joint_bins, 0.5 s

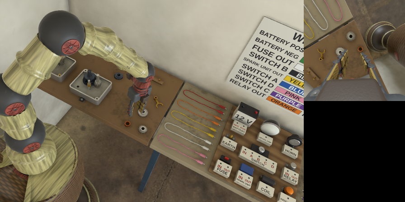R joints 26 0 36 104 1 40 84, 449 -199 109, 0 1 -100, -93 36 0, 43. Torso joints 172. Base. Camera -192 -467 1169, 56 18 -81, 50 -85 16

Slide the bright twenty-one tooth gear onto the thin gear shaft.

150 147 134 116 127 116 103 84 128 128 128 128
